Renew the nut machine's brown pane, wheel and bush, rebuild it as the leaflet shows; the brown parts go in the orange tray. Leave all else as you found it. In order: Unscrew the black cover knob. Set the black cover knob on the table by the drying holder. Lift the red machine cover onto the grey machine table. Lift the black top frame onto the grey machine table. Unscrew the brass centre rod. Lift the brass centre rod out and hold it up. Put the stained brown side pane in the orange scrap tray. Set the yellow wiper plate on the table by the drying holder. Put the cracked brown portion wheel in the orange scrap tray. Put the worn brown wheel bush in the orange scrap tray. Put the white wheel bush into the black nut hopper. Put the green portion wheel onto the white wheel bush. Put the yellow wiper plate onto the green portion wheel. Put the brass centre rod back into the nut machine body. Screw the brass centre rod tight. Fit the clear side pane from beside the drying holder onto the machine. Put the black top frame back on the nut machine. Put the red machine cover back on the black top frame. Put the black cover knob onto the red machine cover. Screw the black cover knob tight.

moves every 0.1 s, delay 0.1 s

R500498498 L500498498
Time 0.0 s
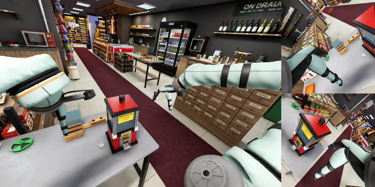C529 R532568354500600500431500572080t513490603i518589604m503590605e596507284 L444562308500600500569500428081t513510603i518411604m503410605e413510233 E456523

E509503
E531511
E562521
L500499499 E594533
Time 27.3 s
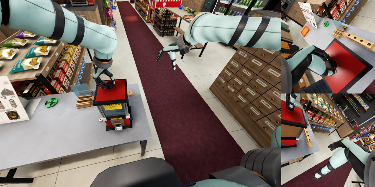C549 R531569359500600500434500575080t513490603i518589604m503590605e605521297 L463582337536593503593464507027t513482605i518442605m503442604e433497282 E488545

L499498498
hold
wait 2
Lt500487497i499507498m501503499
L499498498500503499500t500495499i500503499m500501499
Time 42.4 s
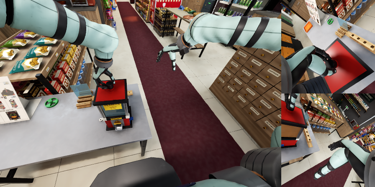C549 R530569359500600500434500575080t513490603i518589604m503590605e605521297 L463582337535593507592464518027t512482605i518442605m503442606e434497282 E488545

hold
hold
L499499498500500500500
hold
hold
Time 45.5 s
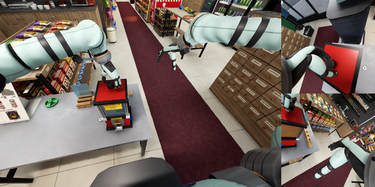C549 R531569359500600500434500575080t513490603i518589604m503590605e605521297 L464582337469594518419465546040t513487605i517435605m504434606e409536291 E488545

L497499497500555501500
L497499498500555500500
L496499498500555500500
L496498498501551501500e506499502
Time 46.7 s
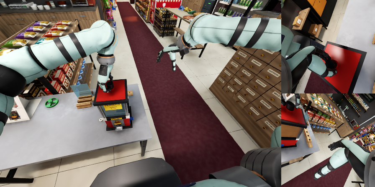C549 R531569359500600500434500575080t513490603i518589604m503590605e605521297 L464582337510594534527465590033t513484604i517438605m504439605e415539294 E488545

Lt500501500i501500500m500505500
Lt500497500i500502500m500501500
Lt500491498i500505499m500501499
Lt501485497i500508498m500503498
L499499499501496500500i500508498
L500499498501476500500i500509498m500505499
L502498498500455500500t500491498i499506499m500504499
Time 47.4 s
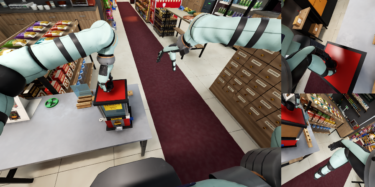C549 R531569359500600500434500575080t513490603i518589604m503590605e605521297 L464582337509593535525464590029t513481604i518440605m503440605e415539294 E488545

L502498499500445500500t501490498
L502498500501444500500t502489498i499507499
L502498500501444499500t502488497m500505499
L501499501501444499500t502487497i500509498
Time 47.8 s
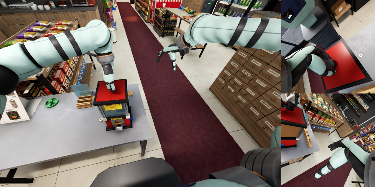C549 R531569359500600500434500575080t513490603i518589604m503590605e605521298 L464582337482593531456464582029t512482604i518440605m503440605e413536293 E488545

L501499502500444500500
L500498502500444500500
L499498502501444500500
L498499502501445500500
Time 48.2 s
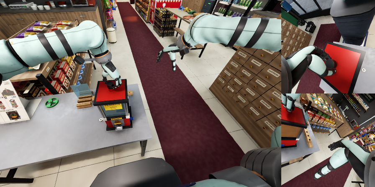C549 R531569359500600500434500575080t513490603i518589604m503590605e605521298 L464582337464593506409464519029t512481604i518440605m503440605e408532290 E488545

L497498502501445500500
L496498502501444500500e497475491
L496499502501444500500
L495498501500444501500
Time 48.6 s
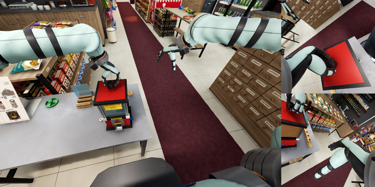C549 R531569359500600500434500575080t513490603i518589604m503590605e605521298 L464582337472593478426464444029t513481604i518440605m503440605e405523286 E488545

L495498500500444501500
L495499500500444500500
L495498499500444500500
L495498498500444501500e527473497
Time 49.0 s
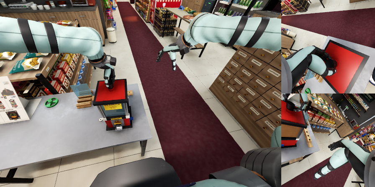C549 R531569359500600500434500575080t513490603i518589604m503590605e605521298 L464582338499593464494464407028t513482604i519441605m503441605e409511284 E488545

L496498497500444501500e532475498
L496498497500444501500e533480499
L496498497500444500500e533485500
L497498496500444500500
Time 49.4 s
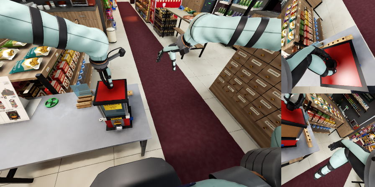C549 R531569359500600500434500575080t513490603i518589604m503590605e605521298 L463582337526593475567464435028t513482604i519441605m503442605e421500282 E488545

L497498496500444500500
L498498496500448500500
L498498497500468501500
Le504504504
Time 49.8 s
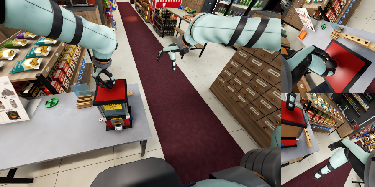C549 R530569359500600500434500575080t513490603i518589604m503590605e605521298 L463582337536593503593464507028t512482604i519442605m503442605e434496282 E488545

hold
Lt504486497
L498499498500500500500
hold
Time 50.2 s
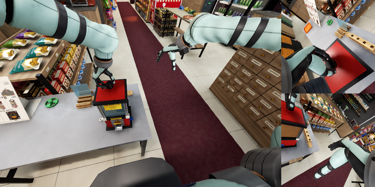C549 R530569359500600500434500575080t513490603i518589604m503590605e605521298 L463582337535594507592465516028t511482604i518442605m503442605e435496282 E488545

hold
hold
L498498499500502499500t503488498i499505499m501502500
L498498499500504498500t501495500i499502500m500501500
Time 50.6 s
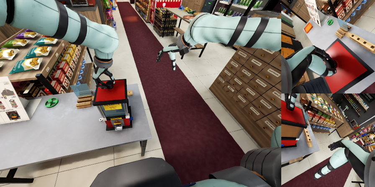C549 R530569359500600500434500575080t513490603i518589604m503590605e605521298 L463582337534594507592465516028t512482604i518442605m503442605e435496282 E488545

L498498499500506498500t500501500i500499500m500499500
L499499499500511500500
L500499500500528503500t500501500i501498500m500498500
L501499501500545506500t500501500i500497500m500497500
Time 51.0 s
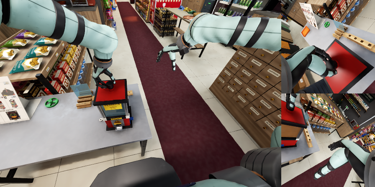C549 R531569359500600500434500575080t513490603i518589604m503590605e605521298 L463582337535594502594465502032t513485605i518441605m503441605e434497282 E488545

L501499500502551507500t499502500i500496500m500496500
L501498500504552506500t499502499
L501498499505552505500m500497500
L501499499506552505500t500500499i500499500
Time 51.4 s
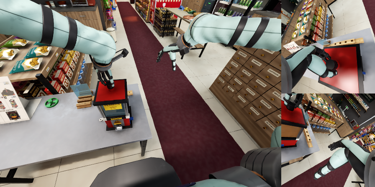C549 R531569359500600500434500575080t513490603i518589604m503590605e605521298 L463582338518597483571476434037t512487604i518437605m503437605e426498282 E488545

L501499498507552503500t500499500i500499500m500498500
L501499498508552501500
L501499498508551499500i499499500e458523493
L500499497508551498500
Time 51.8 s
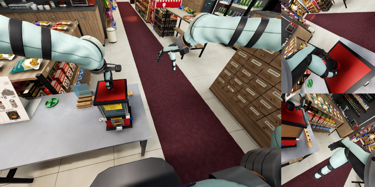C549 R531569359500600500434500575080t513490603i518589604m503590605e605521298 L464582338500599488501488401038t512487604i518436605m503435605e410504280 E488545

L500499497508552497500
L499500497506551495500
L499500499503545496500
L499499500501539498500
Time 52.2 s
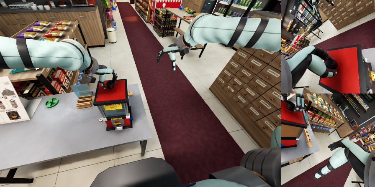C549 R531569359500600500434500575080t513490603i518589604m503590605e606521298 L464582337498600499431498428039t512486604i517435605m503435605e394517276 E488545

L500499499500537498500
L501499498499534498500
L501498498500521499500
hold
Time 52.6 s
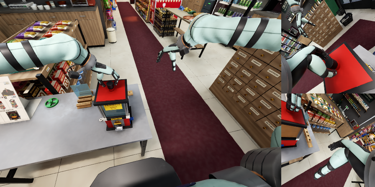C549 R531569359500600500434500575080t513490603i518589604m503590605e606521297 L464582337500600499404500472039t512486604i517435605m503435605e392531279 E488545

hold
hold
Lt500498500i500502500m500502500
Lt500495500i500504500m500504500
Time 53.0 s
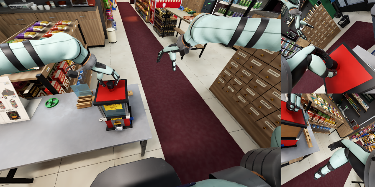C549 R531569359500600500434500575080t513490603i518589604m503590605e605521298 L464582337500600500403500474038t512486604i517435605m503435605e392532280 E488545

Li500504500m500504500
Lt500496500i500504500m500504500
Lt500497500i500504500m500504500
Lt500497500i500504500m500504500
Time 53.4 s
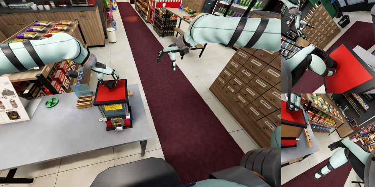C549 R531570359500600500434500575080t513490603i518589604m503590605e605521298 L464582337500600500403500474029t512482604i517440605m503440605e392532280 E488545

Lt500497500i500499500m500504500
Lt500501500m500504500
Lt501500500i500501500m501500500
Lt501494499i500505499m501501499
Lt501489498i500508499m500503499
Lt501490498m500503499
L499499498500497500500t501490498i500507499m500504499
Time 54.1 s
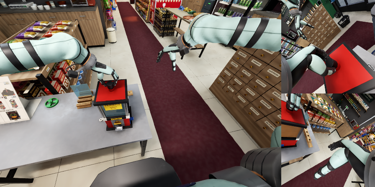C549 R531569359500600500434500575080t513490603i518589604m503590605e605521297 L464582337500600500403500474025t513480604i518441605m504443605e392532280 E488545

L499499499500478500500i500507498
L499499499500459501500e500465489
L499499498500452500500t501488497i499508498
L499499498500452500500t502486497i499510498m500504499
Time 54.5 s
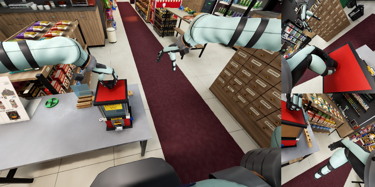C549 R531569359500600500434500575080t513490603i518589604m503590605e606521298 L464582337499600499417499444024t512479604i518442605m503444605e392524277 E488545

L499499499500451500500t502485496
L500499500501450500500
L499499500501449501500t502486496
L499499499501449501500
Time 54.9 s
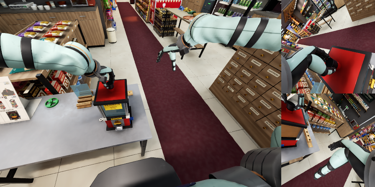C549 R531569359500600500434500575080t513490603i518589604m503590605e605521298 L464582337501600499477499403023t512479604i518442605m503444605e401508277 E488545

L500499499501449501500e555476511
L499499500500449501500
L499499499500449501500
L498499499500449502500
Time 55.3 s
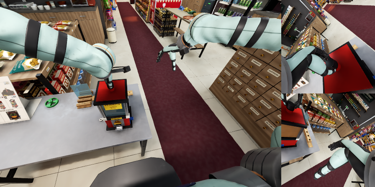C549 R531569359500600500434500575080t513490603i518589604m503590605e605521298 L464582338502600500552499415023t513479604i518443605m503445605e422498281 E488545

L498499499499449502500
L499498499500452501500
L499498499500469501500
L499499499500489500500
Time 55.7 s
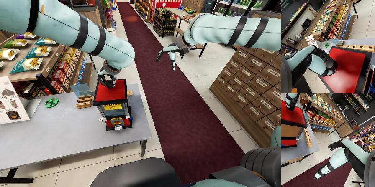C549 R530569359500600500434500575080t513490603i518589604m503590605e604521298 L463582337501600501597499475023t512480604i518443605m503445605e444498283 E488545

L498499499500498500500
hold
hold
L499498499
